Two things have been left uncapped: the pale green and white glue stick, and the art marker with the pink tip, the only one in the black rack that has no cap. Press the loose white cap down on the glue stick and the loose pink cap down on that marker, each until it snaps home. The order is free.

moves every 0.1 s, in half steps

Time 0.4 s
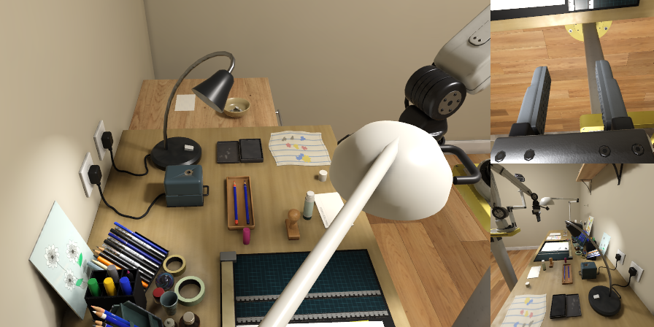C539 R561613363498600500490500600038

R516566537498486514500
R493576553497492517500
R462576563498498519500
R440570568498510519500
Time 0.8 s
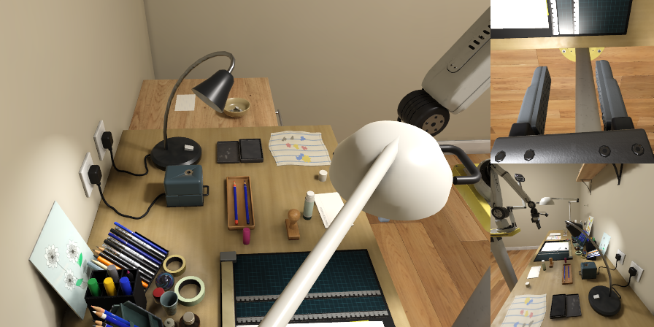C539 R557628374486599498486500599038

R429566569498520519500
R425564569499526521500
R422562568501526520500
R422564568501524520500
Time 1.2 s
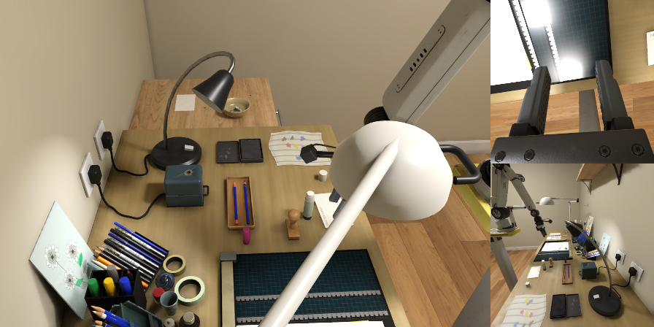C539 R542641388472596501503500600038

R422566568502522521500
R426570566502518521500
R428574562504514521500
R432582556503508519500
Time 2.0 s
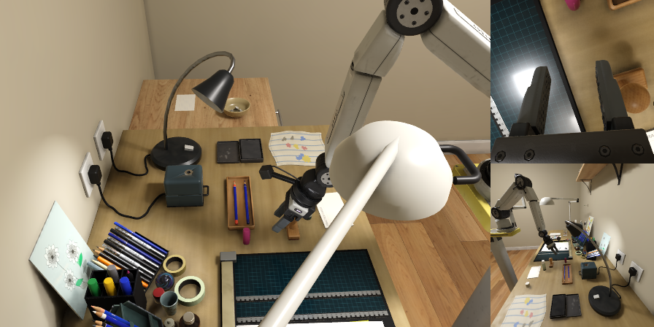C539 R517674408451587508516500599038

R483546506
R492528502
hold
hold
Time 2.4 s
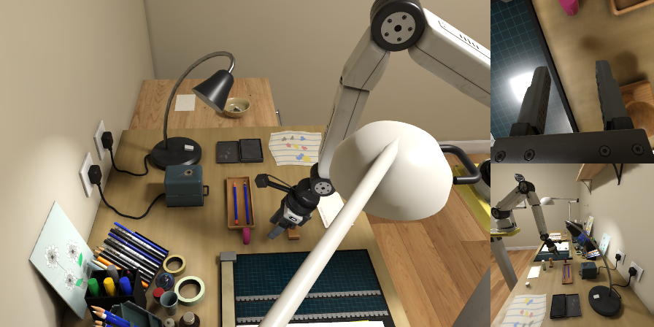C539 R516679408451587508516500599038

R498498501
R486500503
R470502506
R451508509
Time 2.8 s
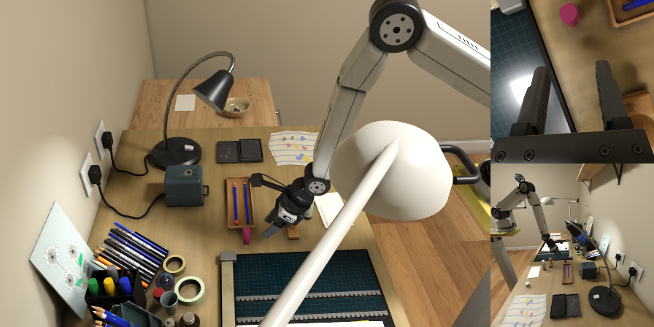C539 R511679409451587508516500599038

R443516511
R447526511
R459532507
R473528504
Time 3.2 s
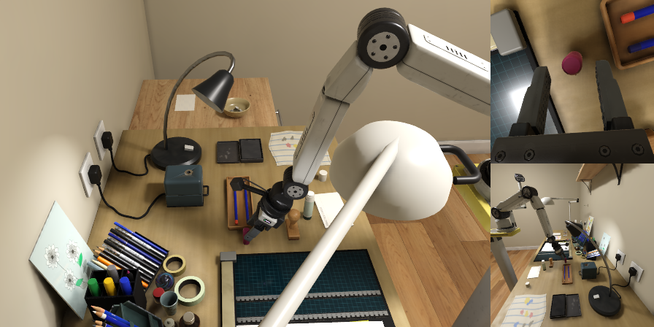C539 R501684411451587508516500599038

R485520501
R494510501
hold
hold
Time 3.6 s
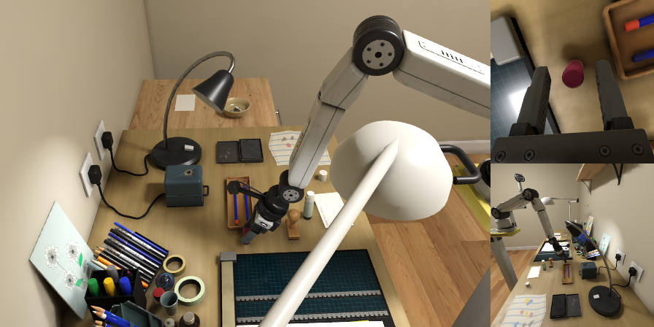C539 R500686411451587508516500599038

R500500500500500500462
hold
hold
hold
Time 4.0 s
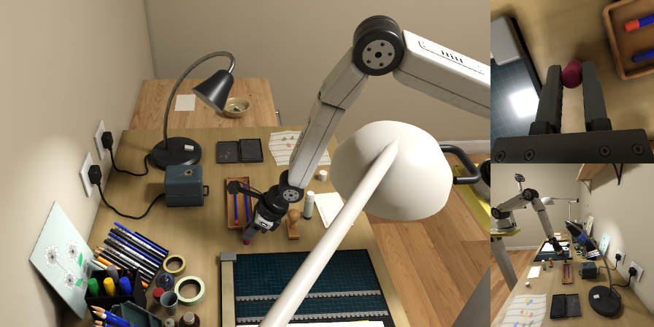C539 R500686411451587508516500599016

R500496500
R500478500
R500456500500502500500
R497432499500504500500
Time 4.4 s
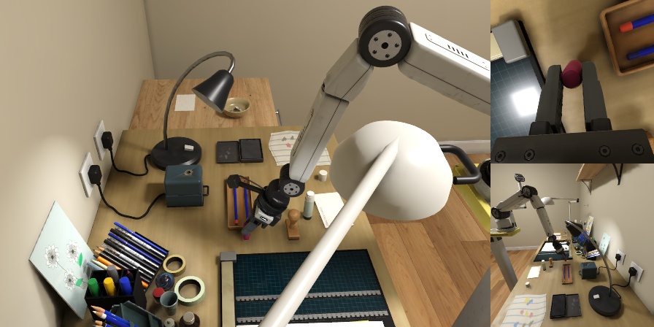C539 R500680411451587509517500599016

R496414496500504500500
R485400487
R475396477500498500500
R458404460500492500500
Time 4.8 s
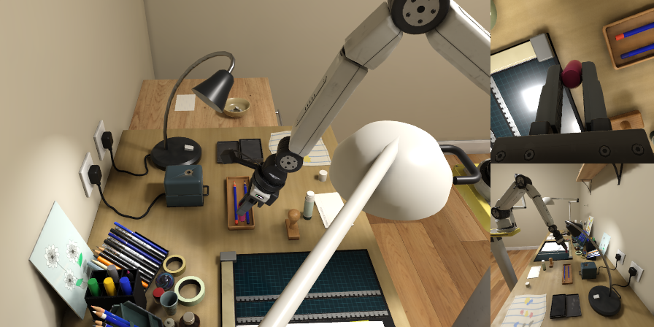C539 R496660408451587509517500599016

R445418447500488500500
R431438434500484500500
R423458426500484500500
R418478420500486500500
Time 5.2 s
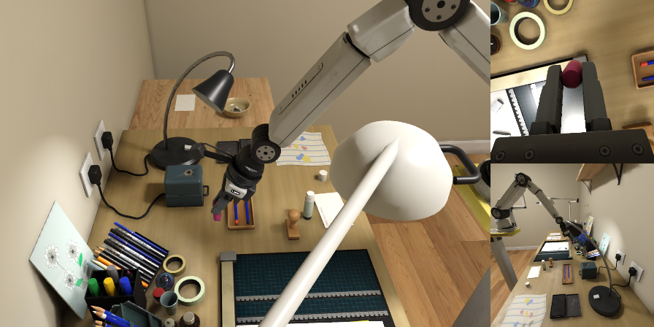C539 R482648394450587503506500600016

R417490418
R415498419
R417502423
R426502432498504501500
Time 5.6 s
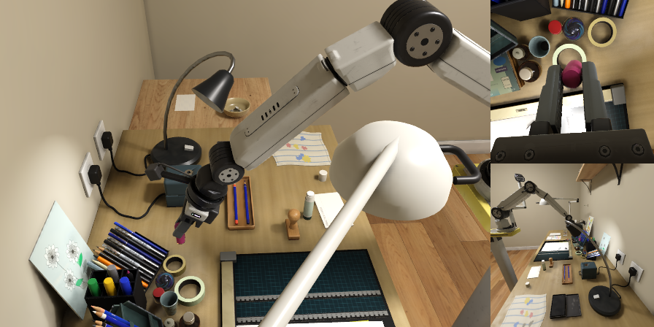C539 R465648378450587503505500600016

R438502443498506501500
R455502460500506500500
R471502472500504500500
R487500487
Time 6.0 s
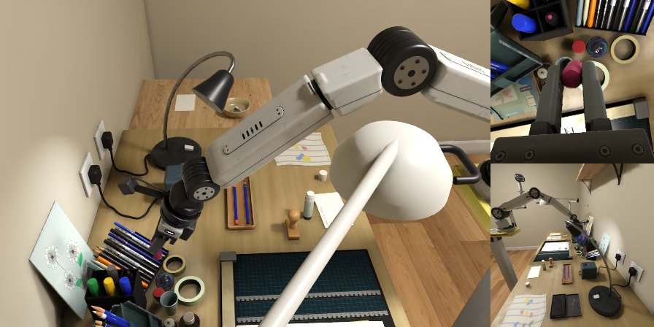C539 R456648370451587504509500600016

R496500496
hold
hold
hold
R487500497
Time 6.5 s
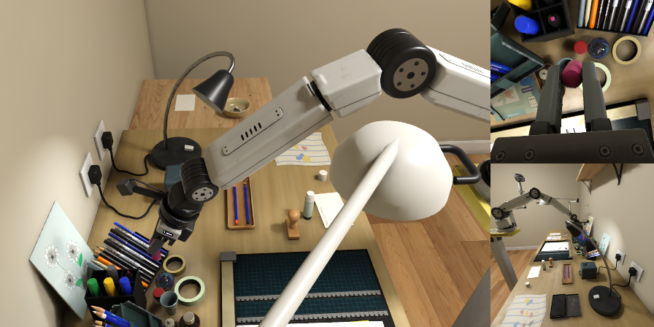C539 R456648370450587504509500600016

R474500493
R466502490
R463502489
R461502488
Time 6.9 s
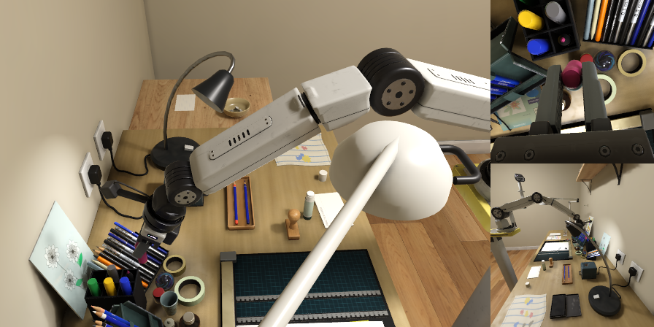C539 R449648368451587504509500600016

R461504488501500502500
R466510490
R471518492
R481526494
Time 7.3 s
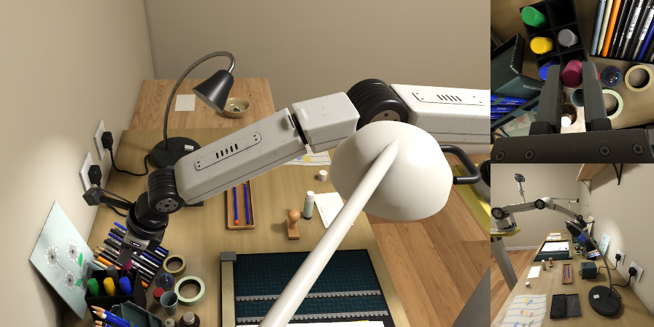C539 R442651366450586504509500600016

R492532497
R499532498
R500528500
R500524500
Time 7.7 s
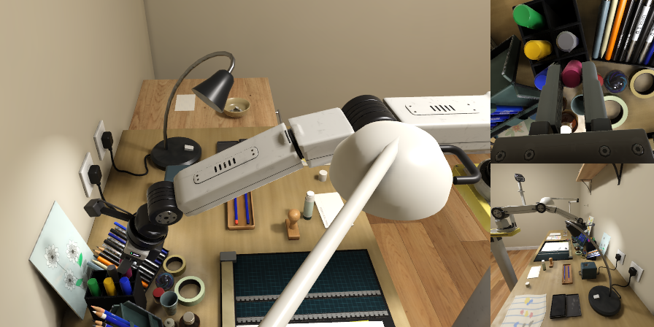C539 R441657366450586504509500600016

R500518500
R500510500
hold
hold
R500506500
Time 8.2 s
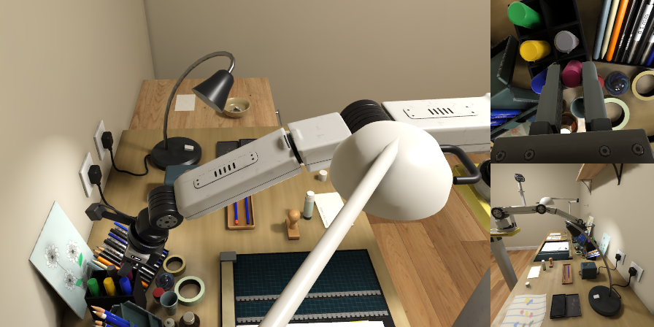C539 R441659366450586504509500600016

R500512500
R500516500
R500514500
R503516501499500498500
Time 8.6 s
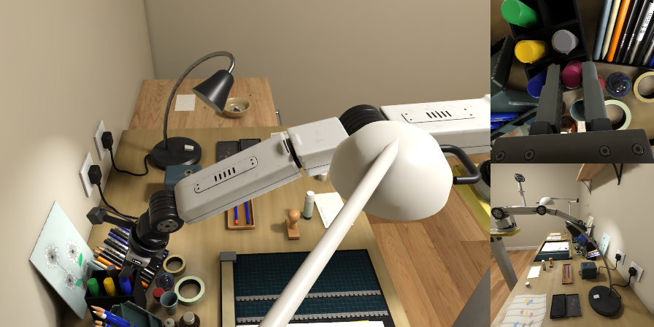C539 R441662366450586504509500600016

R504518500
R507526501501500497500
R510532502502500495500
R513538503
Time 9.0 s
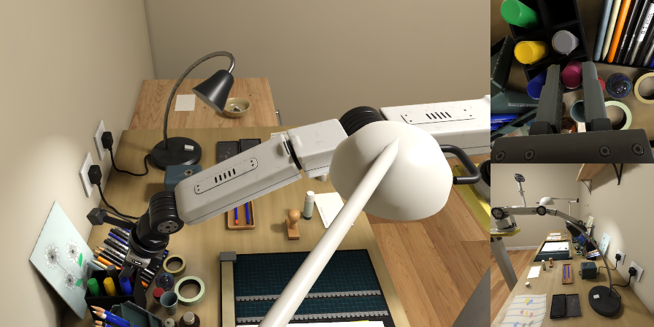C539 R441662366450586504509500600016

R514542502
R514542502
hold
R512532501
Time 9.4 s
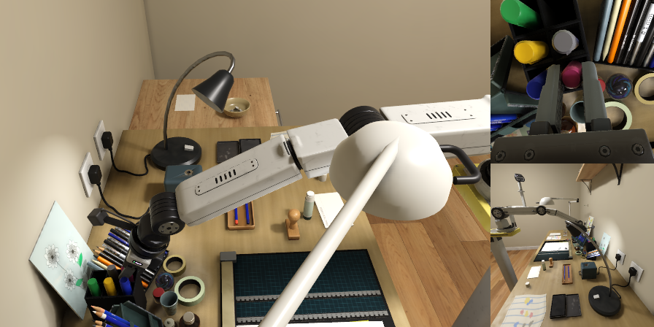C539 R441662366449586504508500600016

R508522503499500494500
R504512503500500496500
R502504504499500498500
R501502502
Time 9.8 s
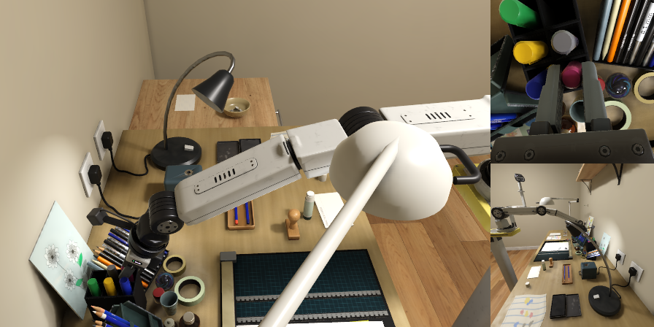C539 R441662366450586504508500600016

hold
hold
R501502502502502499510
R501502502502502499505
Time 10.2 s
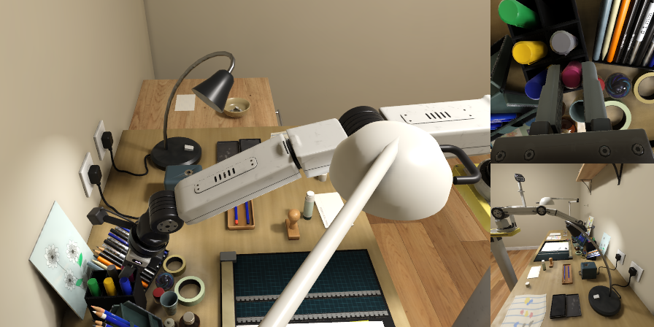C539 R441662366450587504509500600023

R500500500500500500500
hold
R500496500
R504484500
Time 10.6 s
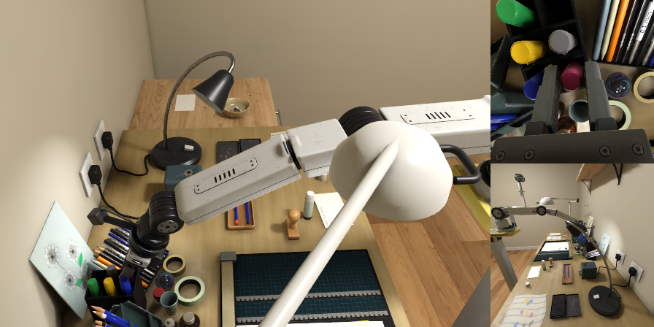C539 R441662366450587504509500600021

R508470498
R510466497
R508472498
R504484500
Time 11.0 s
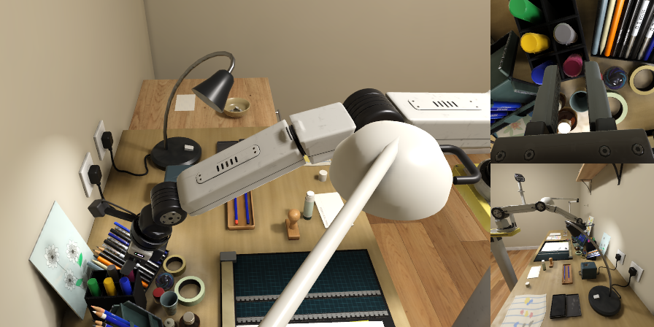C539 R443656366450587504509500600021

hold
hold
R504480504500500500517
R512464510
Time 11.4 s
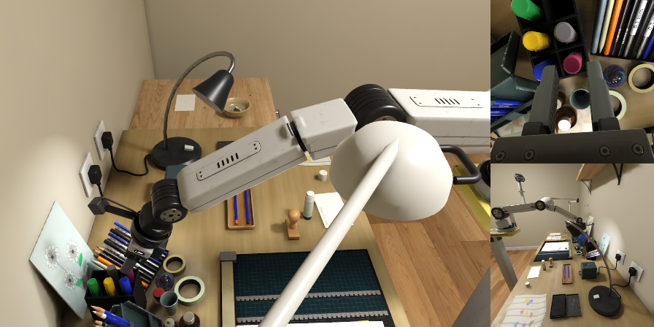C539 R444654366450587504509500600035

R529460526499504498500
R547472541499508498500
R565486559496516496500
R577502569490526494500
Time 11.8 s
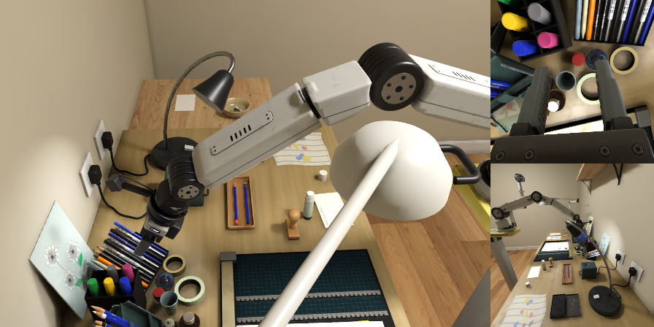C539 R452648374452587506515501599038

R585512576489534492500
R586514575489536492500
R586514575491536491500
R586514575491536491500
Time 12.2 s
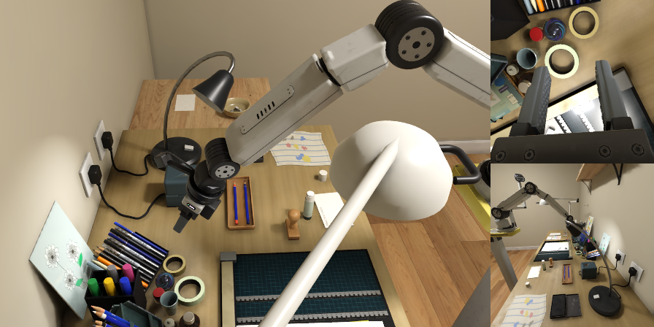C539 R470650390458590510539507592038

R586514575491536491500
R586512575489536492500
R586512575489536492500
R586512575489536492500
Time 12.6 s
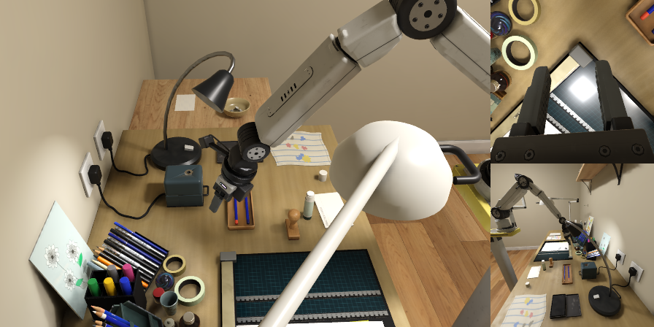C539 R488653405467593513561511578038

R586512575491536491500
R586512575491536491500
R586514575489536492500
R586514575489536492500
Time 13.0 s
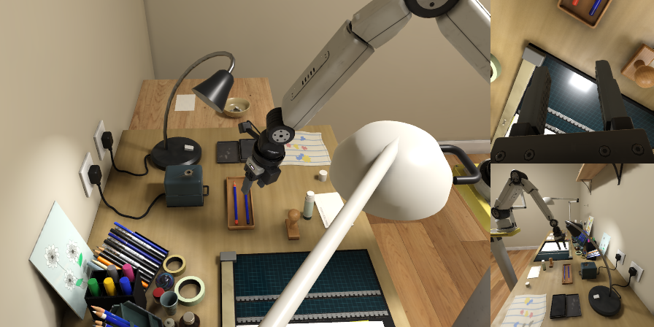C539 R506656421476596514580512559038

R586512574489534492500
R586512574491534491500
R586512574491536491500
R586514574489536492500
